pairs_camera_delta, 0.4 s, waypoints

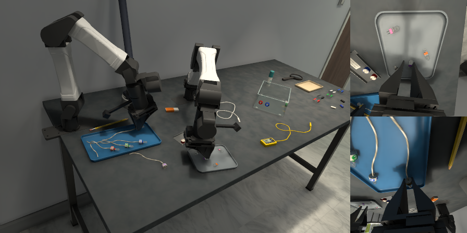R -149 42 1036, 18 72 67, -54 -50 68, 16. L 118 136 949, -13 82 56, 8 57 -82, 22. Camera 634, 12 -84 -54

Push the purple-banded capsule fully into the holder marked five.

R: position x=+1 y=+5 z=+5 rotation rx=+0.0 ry=+0.5 rz=-0.3 grip=-4 | L: position x=-1 y=+9 z=+4 rotation rx=-0.4 ry=+0.0 rz=-0.1
